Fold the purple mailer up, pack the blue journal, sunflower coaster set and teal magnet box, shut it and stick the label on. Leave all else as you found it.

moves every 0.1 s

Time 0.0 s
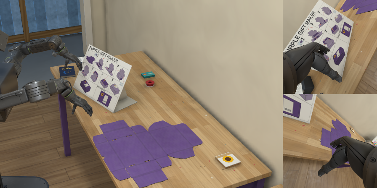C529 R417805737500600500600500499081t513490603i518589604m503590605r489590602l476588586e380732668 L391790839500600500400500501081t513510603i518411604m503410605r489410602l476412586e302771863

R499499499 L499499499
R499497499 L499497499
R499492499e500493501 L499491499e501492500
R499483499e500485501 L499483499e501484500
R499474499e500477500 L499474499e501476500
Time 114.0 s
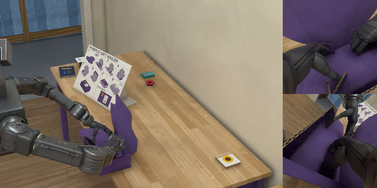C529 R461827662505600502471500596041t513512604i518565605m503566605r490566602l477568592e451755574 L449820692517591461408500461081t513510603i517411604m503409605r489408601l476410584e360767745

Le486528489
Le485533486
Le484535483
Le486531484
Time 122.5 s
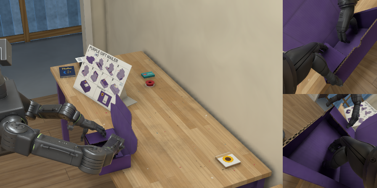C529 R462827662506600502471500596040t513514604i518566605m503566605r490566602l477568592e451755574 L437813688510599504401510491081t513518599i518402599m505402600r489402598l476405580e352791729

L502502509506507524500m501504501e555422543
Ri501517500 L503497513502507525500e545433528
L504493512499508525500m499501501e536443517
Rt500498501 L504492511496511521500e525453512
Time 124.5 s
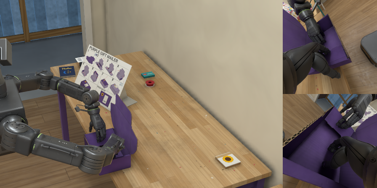C529 R461827662505600502471499596040t513512604i518565605m503566605r490566602l477568592e451755574 L438814697483598511444481581071t513501605i517419606m503416605r489418602l477419589e369759745

L502514504494518496500t501471499i500515501m500510500l500502501
L502514503495515497500t502470495i500517500m501511500r500502500l499500500
Ri501516500 L502515503496511498500t499509499i500505499m500509500r500508500l499504501
Rt500499500 L501515501498506502500t499516499i500503498m500506500l499504501
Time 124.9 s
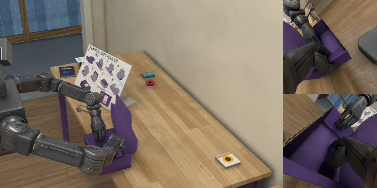C529 R461827662505600502471499596040t513512604i518564606m503566605r490566602l477568592e451755574 L439818697489599508458488590036t514477605i517430607m503428605r489424602l477423591e369761744

Ri501517500 L500516499500503506500t499504500i501490498m500502500r500502500l500505501
L499515498502500510500t500495500i500494500r500504500l500504500
L499514497503499513500t501486498i500499500m500502499
L499511498503498512500
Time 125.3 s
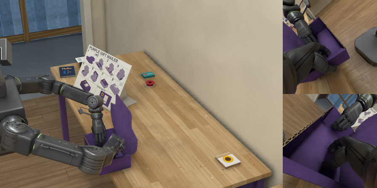C529 R461827662505600503471499596040t513513604i518565606m503566605r490566602l477568592e451755574 L438822697481598509461484591041t513481605i517425606m503429605r489430602l477430592e372763741

L499508499502499509500i500503500m500502500r500501500
Rt500499501i501517500 L499505501498499506500t500494499i500502500r500501500l500501500
L499503502495499503500t501493499i500502500m500502500r500502500
Ri501518499 L499502504492499502500t501491499i500503500e497503501
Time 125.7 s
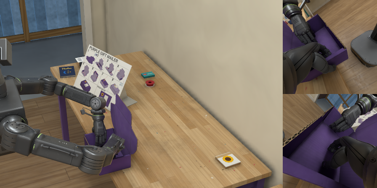C529 R461827662505600502471499596040t513513605i518565606m503566605r490566602l477568592e451755574 L437823697473596508461482590036t512478604i517429605m503430605r489431602l476430592e375763739

Rt500499500 L499501505490499500500t501491498i500503500m500503500e494503503
L499501505489499500500t501490498i500504500m500504500r500503500l500501500e493503503
Rt500499500 L499501505489499499500t501490498i500504500m500506500l500502500
L500501504491500499500t501490497i500504499m500506499r500504500
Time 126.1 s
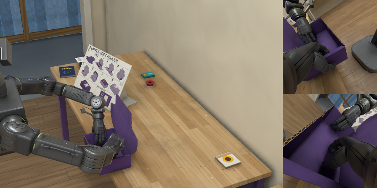C529 R462827662505600501471500596040t513513605i518566605m503566605r490566602l477568592e451755575 L437823698473596497460491591029t513474603i517433605m503432605r489432602l476432592e373764740

L500501503493500499500t502488497i500505500m500507499r501504500l500503500
L500501502495500499500t502488497i500505500m500507499r501504499l501503500
L500501502496500500500t502487497i500505500r500504499
L500501501497500500500t502485496i500506499m501507499r500505499l500502500
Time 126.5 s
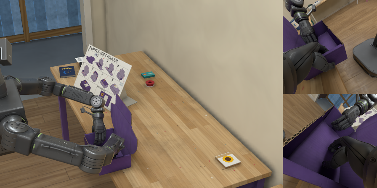C529 R462827662505600501471500596040t513513605i518566605m503566605r490566602l477568592e451755575 L437823698474596491460498592023t513471603i517436605m503435605r490434602l477435592e372765740

Lt502484494i500507498m501508498l500502500
Ri501517500 L500502501498500499500t502482493i500508498m501509498l500503500
Lt502481493m500509498
Lt503480492i500508499m500510498r500504500
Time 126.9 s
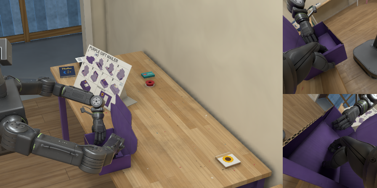C529 R462827662505600501471500596040t513513605i518566605m503566605r490566602l477568592e451755575 L437823698475596489460500592021t513470603i517437605m504436605r490435602l477437592e371766740

L501501500t503479491i500509498r500505500
Ri501516500 Li500510498m500510497l500502500
Ri501516501 Lt503477490r500506499
hold
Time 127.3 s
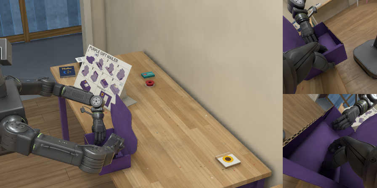C529 R462827662505600501471500596040t513513605i518566605m503566605r490566602l477568592e451755575 L437823698475596489461500592020t513470603i518438605m503437605r489436602l477438592e371766740

Ri501515501 Lt504475488i500511498m501510497r500506499
Lt504474488l500502500
Lt504473487m501510497
Rt499500500i501517500 Lt504473486i499511497r501506499
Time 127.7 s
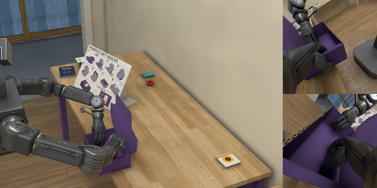C529 R461827662505600502471500596040t513512605i518564605m503566605r490566602l477568592e451755574 L437823699475596489461500592017t513469603i518440605m504439605r489438602l477439592e371766740

Lt504473486i499511497m500509497r501506499
Rt500501500 Lt504473485l500499500
Ri501518500 Lt504472485i500511497m500508497r500506499
Lt504472484
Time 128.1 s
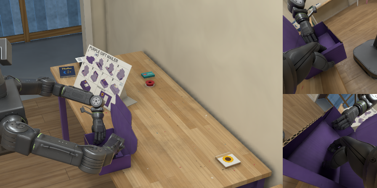C529 R461827662505600502471500596040t513512605i518564605m503566605r490566602l477568592e451755574 L436823699475596489460500592012t513467603i517443604m504442604r490441602l477439592e371766740

Rt500502500 Ll500501500
Lr500502500
Ri501519499 Lr500501500
hold
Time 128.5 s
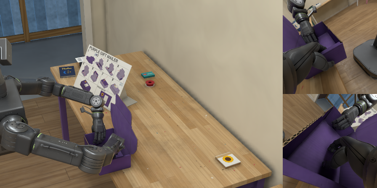C529 R461827662505600502471500596040t513512605i518564605m503566605r490566602l477568592e451755574 L436823699475596489460500592011t513466602i518444604m504443604r490442602l477440592e371766740

Rt500502499 Ll500499500
hold
Rt500502500i501519500 L502501496
hold
Rt500503500 Ll500501500
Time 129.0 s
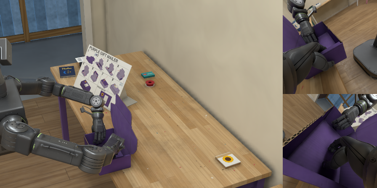C529 R461827662505600502471500596040t512512604i518565605m503566605r490566602l477568592e451755574 L436823699475596489460500592011t513466602i518444604m504443603r490442602l477439592e371766740

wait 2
Rt500503500 Lm500505499
Ll500499500
Lr500501499
Ri501518500 Lt505473485m500505498
Rt500504500 Lr500502499
Lr500504499l500501500
L502501496500500501500t504476487i499507498m500504498
L502505496503500502500t503482492i499503499m500502499r500502500
L502510496506500503500t502486495i499500500m500501500r501500500l500499500
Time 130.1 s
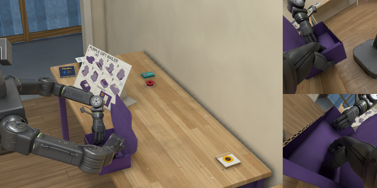C529 R461827662505600502471500596040t512513604i518565605m503566605r490566602l477568592e451755574 L436824699474596490461499592011t513467603i517444604m504443604r489443601l477440592e371766740

Ri501517500 L502513497506499502500t502489496i500498500m500499500
Ri501517501 L502516497t502491497i500497501
Rt500504501 L501517498t501492497i501497501m500498501r499500500
Ri501516501 L501518498501500502500t500490496r499499501
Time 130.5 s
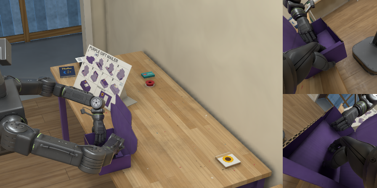C529 R461827662506600502471500596038t512515604i517565605m503566605r490566602l477568592e451755574 L437825699474597495460494591015t515469604i517441605m504442604r490443601l477439592e372766740

Rt500501500 L500519499t499490496
Rt501500500i502517500 L500519499i500499500r500498501
Rt501499499 L499519499498500504500t499490497i500499500
Rt501498500i503517499 L499519499497500504500t499491497i500498500r500499500
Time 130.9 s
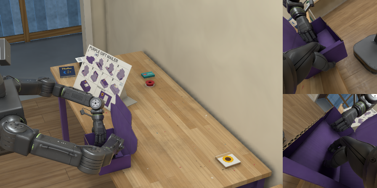C529 R461827662506600503471499596037t512516605i517565606m503566605r490566602l477568592e451755574 L437826699477597496460494591017t515470603i518440605m504441605r490441602l476439592e372766740

hold
Rt500498500i504517499 Ll501500500
hold
R503503502500500501500t500498500 L503503502500500501500
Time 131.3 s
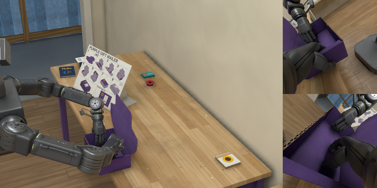C529 R461827662506600502471499596038t513515604i517566605m503566605r490566602l477568592e451755574 L437826698479598495460495591019t516471604i518438605m504441605r489440602l476439592e371766740

Rt499497500
Ri504516499
Ri501503499
Ri498489500 Lt498490497i500502500m500501500r500502500
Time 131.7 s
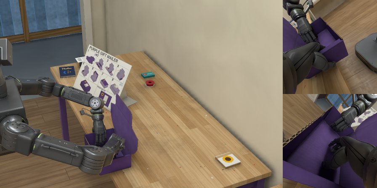C529 R462827663505600502471499596048t513512604i521580605m503566605r490566602l477568592e451755574 L438826699480598497460495591017t516470603i518438605m504441605r489440602l477439592e371766740

Ri497486500 L500503499
Ri498489500 Lt498490497
Rt499503500i499500500m500499500 Li500501500m500501500r500502500
R499508497499500499500t500508499i499500500m500498500 L498509498498499505500
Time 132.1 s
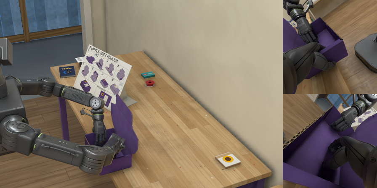C529 R462827663505600502471499596043t513512604i518569605m503566605r490566602l477568592e451755574 L438826699479598496460495592016t515469604i518440605m504442605r489442602l477439592e371766740

R497515495497499499500t500513498i499498500m500497499 L495516496496499509500
R496517495496499499500t501514498i500496500m500497500 L494519496495499509500t499489497
Rt501509499 L495519497493499507500
Rt500492502i501497501m500502501l500499500 L495520498493500506500
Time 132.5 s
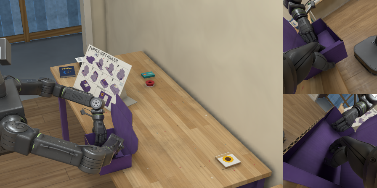C529 R461827662506600502471500596030t513524603i516569604m503563604r490566602l477568592e451755575 L438826698477597494460496591017t513471604i518441605m504443605r489444602l476439592e372767739

Rt499488502i503495502m500503501l500499500 L496520499493500505500l501500500
Rt499488502m500504501l499500500 Lr500499500
Rt500486501i504494501l500501500
Rt500488501i504494501m500503500 Ll501500500
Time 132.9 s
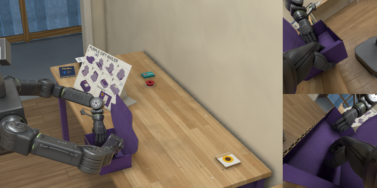C529 R461827662506600502471500596035t512519604i515569605m503565605r490566602l477567592e451755574 L438826698478597491461500592018t513472605i518441605m504443605r489443602l476439592e371767739

Rt500488501i504493501 L495520499r500501500
Rt500489501
Ri504492501m500499500
Rt500491500 Lr500499500l501500500
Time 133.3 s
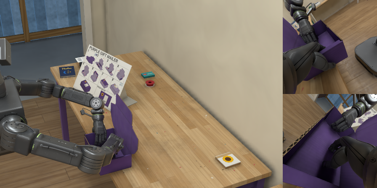C529 R461827663506600502471500596042t512513605i515568606m503567605r490566602l477568592e451755575 L438826698478597491461500592018t513472605i518441605m504443605r489444602l476439592e371768739

R503502501500500500500t500492500i504492500 L503502501500500500500r500499500
hold
R502502501t500499500i504491499
Rt499502500i503492499 Lr500501500
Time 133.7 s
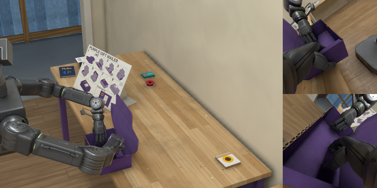C529 R462827663506600504472498596048t513505605i518566606m503566605r490566602l477568592e451756574 L438826698480598493461499592017t515471605i518441605m504443605r489443602l476439592e371767740

Rt499504500 Ll500501500
Rt500505500
Rt501506500i500499500 Lr500499500
R499503498t501506500 L499504499498499502500r500499500
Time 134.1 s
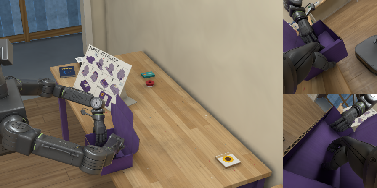C529 R462827663506600503472499596042t512508604i520560605m503566605r490566602l477568592e451755574 L439826698480598493461499592016t515470605i518441605m504443605r489444602l477440592e371767740

R497509496497499501500t501506500i500502500 L496510498497498505500l500501500
R495516493495499501500t501505500i500503501 L493518497495498508500
R495517493495499501500t501505500i499503501 L492519497495498508500r500501500
Ri500504501 L493520498l501501500
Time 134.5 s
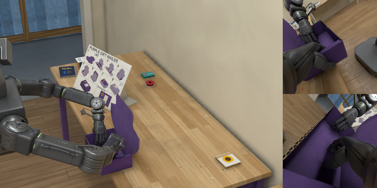C529 R461827662506600501471501596038t512513604i518562605m503566605r490566602l477568592e451755575 L438826698477597491461500592017t513471605i518441605m504443605r489443602l476441592e371768739

Ri500504501
R498517495t502502500i501504501
Rt502501500i501504501 Lr500499500
R498517496i502505502m501499500
Rt503500500
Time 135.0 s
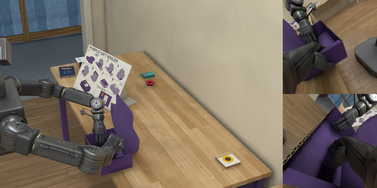C529 R461827662506600501471501596037t511515604i517563604m503566605r490566602l477568592e451755574 L438826698478597491461500592017t512471605i518441605m504443605r489443602l476442592e372768739

Ri502505502
Rt504499500i503506502 Lr500501500
hold
Rt504498501i503507502
hold
Rt503498501i504508502 Lr500499500
Rt503497501
hold
Rt503496500i505509501
R498517497496499500500t503495500 Lr500501500
hold
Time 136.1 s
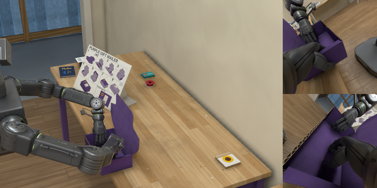C529 R461827662506600501471501596037t514515604i517564605m504565605r490566602l477568592e451755574 L438826698478597491461500592017t512472605i518441605m504443605r489443602l476442592e371768739

Rt502495500i505510502
Rt501495500
Ri506510502 Lr500499500
Rt498500500 L494519499497498507500t502480492i500504499m500503499
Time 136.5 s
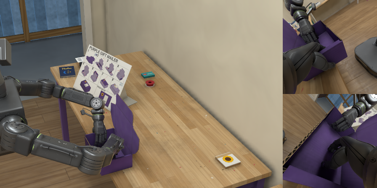C529 R461827662506600502471500596042t515510604i517564605m504565605r490566602l477568592e451755574 L438826698478597491461500592017t512472605i518441605m504443605r489443602l476442592e371768739

Rt498502500i506510501 L495518500t504471486i500509497m500505498r500500499
L495517500497497507500t503475489i500508498
Rt499502500i506511501 L495514499497497507500t502488495i500503500m500501500r500501500l501500500
L496512499498497507500t500505500i500497502m500497502r500498501l501498500
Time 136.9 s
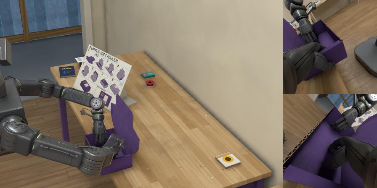C529 R461827662506600502471500596040t513512604i518565605m504565605r490566602l477568592e451755574 L438826698477597491460498591013t512471604i518446604m504445604r489444602l475442592e371768739

L496509499498497507500t500506500i500498502m500499502r500500501l501500500
L496504499499498507500t501510500i500494501m500496501r500497500l502496500
Ri506511501 L497498499501498507500t501506500i500499500m500499500r500500499l502500500
Ri505512501 L498495499t500504500i500498500m500498500r500498500l502498500
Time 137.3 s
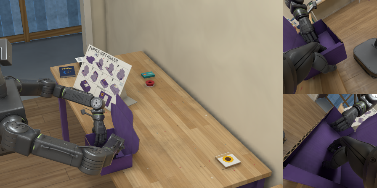C529 R462827662506600502471500596039t513513604i518564605m504565605r490566602l477568592e451755574 L437825697473596492458496591026t513480604i518442605m504442605r489442602l476440592e372767739

L499495499501499505500t500499500m500501500r500501500l501500500
L499496499500500503500t500497500i500501500r500501500l501501500
Ri504513501 L500498500499500501500t501489498i500504499m500503499r500504500l500504500
L500499501498500500500t500495500i500505500m500505500r500505500l500505500
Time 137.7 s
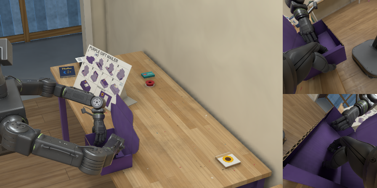C529 R462827662505600502471500596039t513513604i518564605m504565605r490566602l477568592e451755574 L437824697471595492458494590021t513477604i518443605m504443605r489443602l477441592e372766739

L500500501497500499500t500497500l500505500
Ri504514501 L500501501497500499500t499504501i500503501m500504501r500505500l500505500
L500501501497500499500i500504500r500501500l500505500
L500501501497500499500i500505500m500500499l500506500
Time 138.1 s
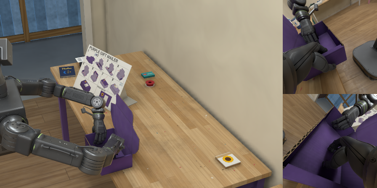C529 R462827662505600502471500596040t513513604i518565605m504565605r490566602l477568592e451755574 L437823697472595489458498591017t513477605i518448606m504447606r489447602l477448592e372767739

L499501501497500499500t500501500i500506500m500499499r500499500l500506500
Ri504514500 Lt501491498i500504499m500504499r500502499l500502500
Ri503514500 Lt502476492i499511495m500508498r500503499l501503499
Lt504465483i499517491m500511496r501505498l501504499
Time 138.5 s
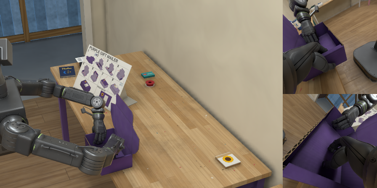C529 R462827662505600501471500596040t513513604i518565605m504565605r490566602l477568592e451755574 L437823697473595487458500591010t513473604i518451605m503450605r489448602l476450592e371767739

Ri503514501 Lt505465481i499519490m500511495
R496517498 Li499516492m501509496r500503499
Lt505468482i498517492l501502499
Ri504516501 Ll501503499
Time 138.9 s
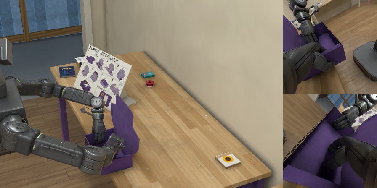C529 R461827662506600501471500596040t512512604i518564605m504565605r490566602l477568592e451755574 L437823697473595487458500591004t513470603i517454604m504453604r490452601l477453592e371767739

Lr500502500
Li499516492l501502500
Rt501502500
hold
Lr501503499l500503499
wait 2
L501505500503499501500t504471484i500513494r500502499
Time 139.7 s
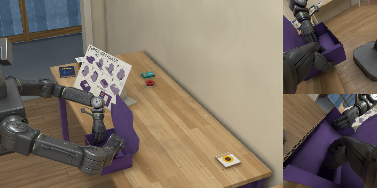C529 R461827662506600501471500596040t512513604i518564605m504565605r490566602l477568592e451755574 L437823697472595487458500591004t513470603i516454604m504453604r490453601l476453592e371768739

L501510500506499502500t503476489i500509496m499505498r500501500l501502499
Rt501502500 L500513500506499503500t502481492i501507497m499504498
L500516500t501484494i501505498m499503499r499500500
L500519500t501486495l500501500
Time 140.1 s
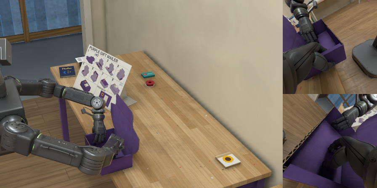C529 R461827661506600502471500596039t513514604i517565605m504565605r490566602l477568592e451755574 L437825697471595492458495590005t513471603i517454604m503453604r490452601l477454591e372767739

L499521501501500501500t501487496m500502500
L499521501t500487496i500504499m501501500r500500501
Ri505515501 L499521501t500488496e502505496
Lt500488496i500503499
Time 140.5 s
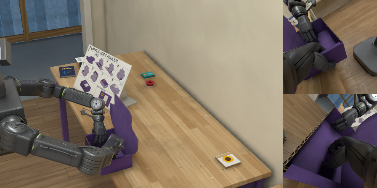C529 R461827661506600502471500596038t513514604i517565605m504565605r490566602l477568592e451755574 L437826697474596494458494590006t515472604i518455604m504454604r489452602l476454592e372767739

L498519501497499504500t499489496r500501500
Rt500499500i506515500 L497519501495499504500
L497519501493499504500t499489497
Ri507515500 L497519502493500504500i500502500r500501500
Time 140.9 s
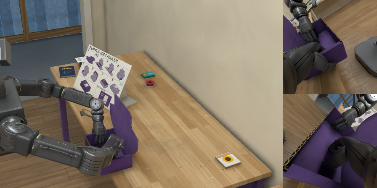C529 R461827661506600502471500596039t513514604i517566605m504565605r490566602l477568592e451756574 L438826697477597492457497590006t515473604i517455604m504454604r489453602l476454592e372767739

L497519502493500505500
hold
Rt499499500 Lr500501500
Ri508514500 L496518502496499506500m499500500
hold
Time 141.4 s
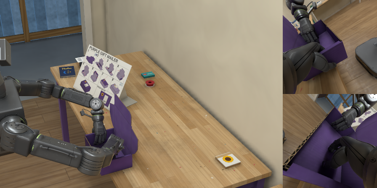C529 R461827661506600502472500596039t513514604i517566605m504565605r490566602l477568592e451756574 L438826697478597490458500591006t515474604i518456604m504454604r489454602l476454592e371768739

Rt499499500i508513500 Lr500501500
hold
Ri507513501
Rt499499500 Lr500501500
R497515500 Lt499487496i500502499
R500505499497498501500i507513501 L496512502t499486496r501502499
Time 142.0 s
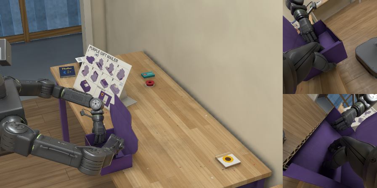C529 R462827661506600502472500596040t512513604i518566606m504565605r490566602l477568592e451755574 L438826697478597490458500591006t515474604i518456604m503454604r489455602l476454592e371768739

R503490498498498501500 L496506502t499485495
R501470498498498503500i507512500e504480494 L496502502
R498449499498498504500i506508499 L496498502
R494440497497499507500t501500500i497496500 L496497501497499505500r500501499l501501500
